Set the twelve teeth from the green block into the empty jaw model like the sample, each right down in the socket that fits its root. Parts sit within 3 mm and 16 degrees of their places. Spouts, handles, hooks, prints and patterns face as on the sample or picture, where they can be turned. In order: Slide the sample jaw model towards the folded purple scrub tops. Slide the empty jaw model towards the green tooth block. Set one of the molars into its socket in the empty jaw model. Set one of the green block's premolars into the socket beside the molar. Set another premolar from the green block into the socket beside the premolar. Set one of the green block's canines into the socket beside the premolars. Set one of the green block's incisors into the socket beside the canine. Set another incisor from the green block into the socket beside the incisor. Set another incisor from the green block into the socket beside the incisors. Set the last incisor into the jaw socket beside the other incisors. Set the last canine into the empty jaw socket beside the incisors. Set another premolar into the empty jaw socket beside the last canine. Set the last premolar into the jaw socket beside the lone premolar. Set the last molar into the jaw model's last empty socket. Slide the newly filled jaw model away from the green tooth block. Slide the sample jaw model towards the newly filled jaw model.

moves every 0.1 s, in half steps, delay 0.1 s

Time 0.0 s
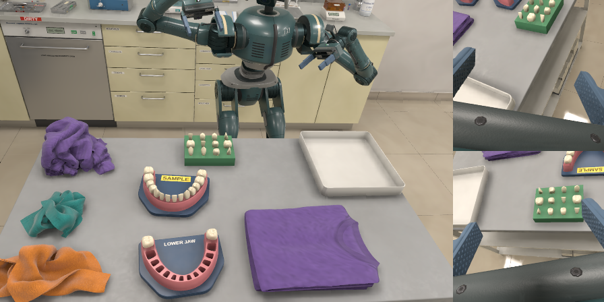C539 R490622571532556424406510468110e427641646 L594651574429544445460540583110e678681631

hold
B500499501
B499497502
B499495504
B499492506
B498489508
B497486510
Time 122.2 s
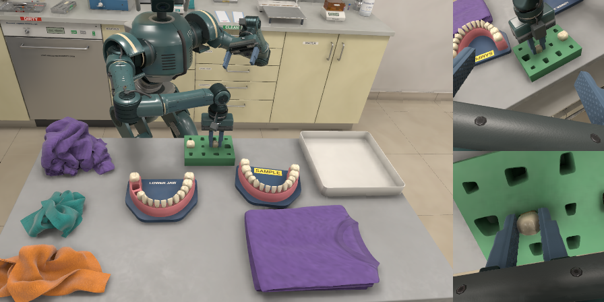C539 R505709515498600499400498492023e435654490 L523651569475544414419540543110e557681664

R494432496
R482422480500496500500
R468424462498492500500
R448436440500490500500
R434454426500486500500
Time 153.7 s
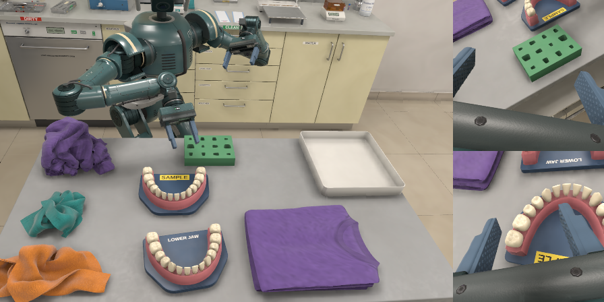C539 R481678473533557425409498458065e391651491 L523651569475544414419540543110e557681664

hold
hold
hold
hold
hold
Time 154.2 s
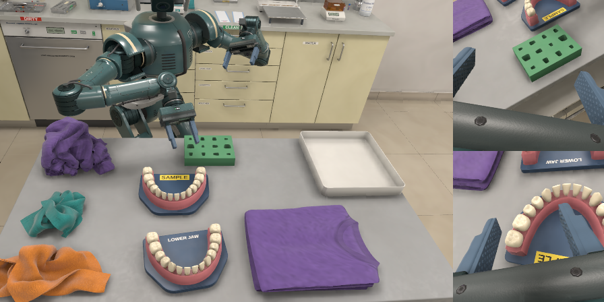C539 R481678473533557425409498458065e391651491 L523651569475544414419540543110e557681664

done
